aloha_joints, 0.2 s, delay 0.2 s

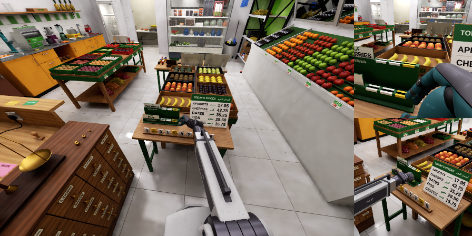R joints -6 82 45 36 -30 3, 721 163 146, 23 59 -78, 97 -17 16, 21, tips 15 29 122, 24 65 123, 6 66 123, -9 32 79, -18 32 70. Torso joints 653. Base. Camera 37 173 838, 73 1 -68, 2 -100 0
[-0.100, 1.423, 0.045, 0.622, -0.519, 0.058, 0.22, 0.015, 0.029, 0.122, 0.024, 0.065, 0.123, 0.006, 0.066, 0.123, -0.009, 0.032, 0.079, -0.018, 0.032, 0.070, 0.653, 0.000, 0.000, 0.000]

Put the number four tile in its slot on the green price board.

[-0.067, 1.409, 0.048, 0.536, -0.691, 0.080, 0.22, 0.015, 0.029, 0.122, 0.024, 0.066, 0.123, 0.006, 0.066, 0.123, -0.009, 0.031, 0.078, -0.018, 0.032, 0.071, 0.653, 0.000, 0.000, 0.000]
